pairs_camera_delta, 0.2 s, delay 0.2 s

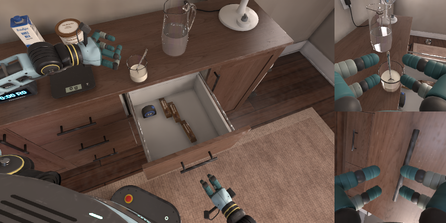R 151 272 764, -49 -53 69, -31 -63 -71, 26, tips 19 -21 109, 19 21 109, -19 21 109, -19 -21 109. L -157 -213 619, 76 -34 56, 59 72 -37, 30, tips 19 23 109, 19 -23 109, -19 -23 109, -19 23 109. Camera 1459, 3 -47 -88

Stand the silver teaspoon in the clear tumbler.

R: position x=+0 y=+0 z=+0 thumb thumb_x=+0 thumb_y=+0 thumb_z=+0 index index_x=+0 index_y=+0 index_z=+0 middle middle_x=+0 middle_y=+1 middle_z=+0 ring ring_x=+0 ring_y=+0 ring_z=+0 | L: position x=-2 y=+0 z=-3 rotation rx=+0.0 ry=+0.1 rz=+0.1 thumb thumb_x=+0 thumb_y=+0 thumb_z=+0 index index_x=+0 index_y=+0 index_z=+0 middle middle_x=+0 middle_y=+0 middle_z=+0 ring ring_x=+0 ring_y=+0 ring_z=+0
